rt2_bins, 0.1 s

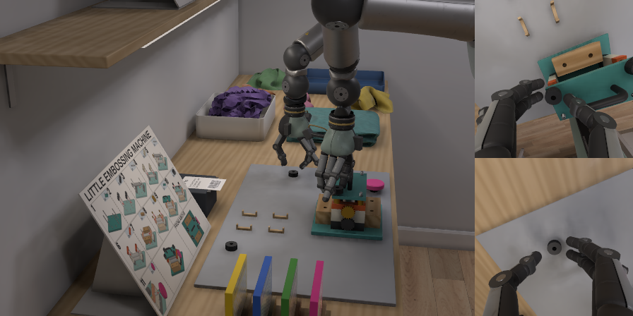R 561 -278 52, 0 0 -100, -96 28 0, 39, tips 0 -29 145, 23 28 146, 0 28 147, -23 100 131. L 410 70 135, 0 0 -100, -42 -91 0, 32, tips 0 25 144, 23 -24 146, 0 -25 146, -23 -101 130. Base. Camera 337 1568 765, 19 -92 -35, -98 -21 -1

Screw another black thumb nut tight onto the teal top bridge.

0 128 128 128 128 128 128 176 128 128 128 128 128 128 128 128 128 128 128 128 129 128 128 128 128 173 190 128 129 129 128 128 128 128 128 128 128 128 128 128 128 128
